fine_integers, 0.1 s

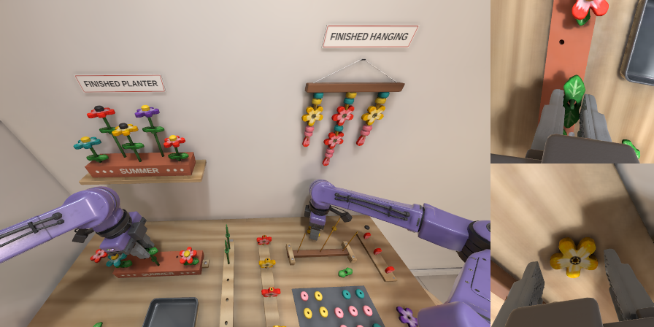R 431 -376 32, -7 -10 -99, 81 -59 0, 63. L 427 216 149, -3 -18 -98, -98 20 -1, 19. Base. Camera 135 -20 645, 78 -18 -60, -22 -97 0
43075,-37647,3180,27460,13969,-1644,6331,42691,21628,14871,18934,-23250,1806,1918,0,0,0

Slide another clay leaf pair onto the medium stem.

43073,-37651,3174,27463,13949,-1631,6331,42718,21641,14369,18933,-23251,1805,0,1,-1,-2
